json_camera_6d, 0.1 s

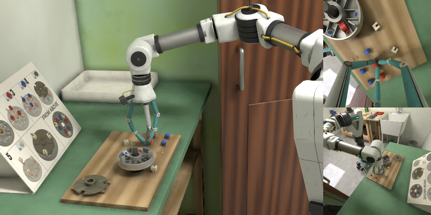R -50 107 1498, 6 91 40, -27 -37 89, 13, tips 0 -13 199, 9 6 198, -11 8 199. Base. Camera 722, -6 -92 -40
{"arm": {"position": [-0.050, 0.107, 1.498], "rotation": [-0.961, 0.164, -0.224, -0.271, -0.372, 0.888], "gripper": 0.013, "thumb": [0.000, -0.013, 0.199], "index": [0.009, 0.006, 0.198], "middle": [-0.011, 0.008, 0.199]}, "base": [0.000, 0.000, 0.000]}

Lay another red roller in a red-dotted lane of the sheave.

{"arm": {"position": [-0.053, 0.098, 1.488], "rotation": [-0.956, 0.167, -0.241, -0.288, -0.370, 0.883], "gripper": 0.009, "thumb": [0.000, -0.011, 0.199], "index": [0.009, 0.005, 0.199], "middle": [-0.009, 0.006, 0.199]}, "base": [0.000, 0.000, 0.000]}
